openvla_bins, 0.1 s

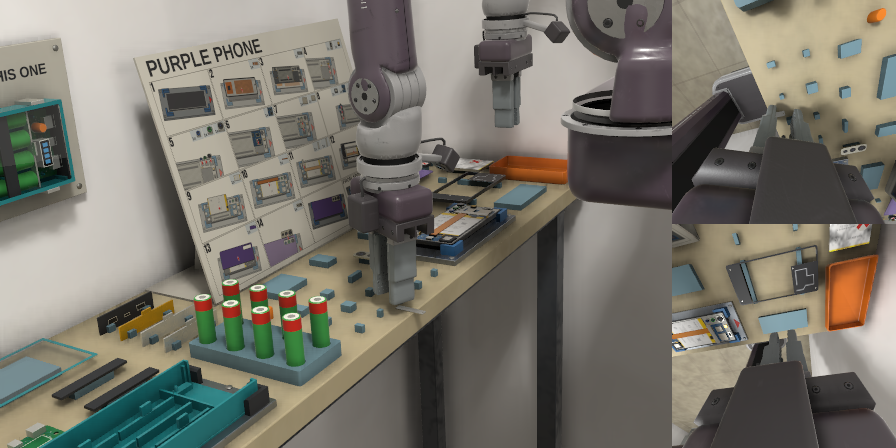R 264 -163 1301, 8 95 31, 55 -30 78, 12. L 65 71 951, 5 94 34, -49 -27 83, 23. Base. Camera 394, -7 -95 -31

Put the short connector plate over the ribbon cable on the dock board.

128 128 128 128 128 128 32 129 128 127 129 142 132 62 128 128 128
